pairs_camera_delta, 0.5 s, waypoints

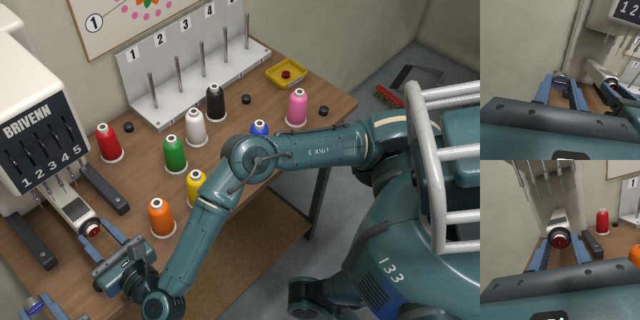R -281 142 873, -71 -55 43, 70 -57 43, 40. L -346 254 763, -70 -56 43, 71 -56 42, 31. Base. Camera 901, 0 -61 -79

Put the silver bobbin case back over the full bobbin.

R: position x=+13 y=+10 z=-9 | L: position x=+0 y=+0 z=+0 rotation rx=+0.0 ry=+0.1 rz=+0.1 grip=-13 | base forward=+0 left=+0 turn_left=+0.0
